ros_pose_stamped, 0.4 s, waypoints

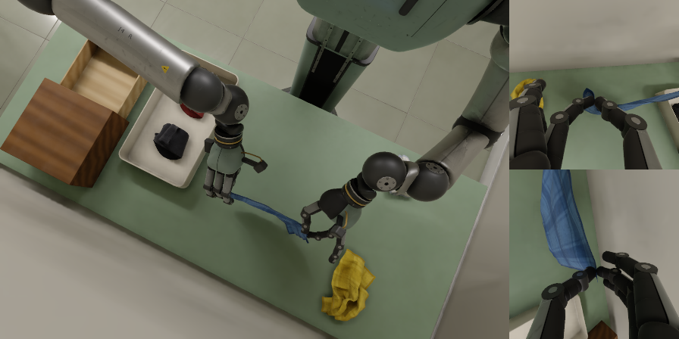R 498 -88 1081, 63 23 -74, 77 -8 63, 0, tips 0 -6 142, 23 21 147, 0 11 144, -23 21 147. L 496 138 1086, 69 -18 -70, -20 -98 6, 0, tips 0 10 145, 23 -78 145, 0 -6 148, -23 -87 142. Base. Camera 508 -5 1783, -12 -6 -99, -46 89 0
right_pose: {position: {x: 0.4984, y: -0.0883, z: 1.0814}, orientation: {x: 0.659, y: 0.661, z: 0.324, w: 0.153}}
right_gripper: {position: 0.0000}
right_thumb: {thumb_x: 0.0000, thumb_y: -0.0058, thumb_z: 0.1422}
right_index: {index_x: 0.0230, index_y: 0.0211, index_z: 0.1467}
right_middle: {middle_x: 0.0000, middle_y: 0.0107, middle_z: 0.1439}
right_ring: {ring_x: -0.0230, ring_y: 0.0209, ring_z: 0.1468}
left_pose: {position: {x: 0.4955, y: 0.1385, z: 1.0858}, orientation: {x: 0.918, y: -0.079, z: 0.383, w: 0.067}}
left_gripper: {position: 0.0000}
left_thumb: {thumb_x: 0.0000, thumb_y: 0.0096, thumb_z: 0.1448}
left_index: {index_x: 0.0230, index_y: -0.0779, index_z: 0.1452}
left_middle: {middle_x: 0.0000, middle_y: -0.0056, middle_z: 0.1476}
left_ring: {ring_x: -0.0230, ring_y: -0.0866, ring_z: 0.1416}
base: {forward: 0.0000, left: 0.0000, turn_left: 0.000}

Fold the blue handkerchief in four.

right_pose: {position: {x: 0.4819, y: -0.0885, z: 1.0965}, orientation: {x: 0.659, y: 0.661, z: 0.323, w: 0.154}}
right_thumb: {thumb_x: 0.0000, thumb_y: 0.0037, thumb_z: 0.1377}
right_index: {index_x: 0.0230, index_y: 0.0216, index_z: 0.1466}
right_middle: {middle_x: 0.0000, middle_y: -0.0039, middle_z: 0.1373}
right_ring: {ring_x: -0.0230, ring_y: 0.0208, ring_z: 0.1468}
left_pose: {position: {x: 0.4778, y: 0.1376, z: 1.0981}, orientation: {x: 0.919, y: -0.079, z: 0.381, w: 0.067}}
left_thumb: {thumb_x: 0.0000, thumb_y: -0.0178, thumb_z: 0.1279}
left_index: {index_x: 0.0230, index_y: -0.0778, index_z: 0.1453}
left_middle: {middle_x: 0.0000, middle_y: 0.0365, middle_z: 0.1158}
left_ring: {ring_x: -0.0230, ring_y: -0.0890, ring_z: 0.1393}
base: {forward: -0.0001, left: 0.0000, turn_left: 0.000}
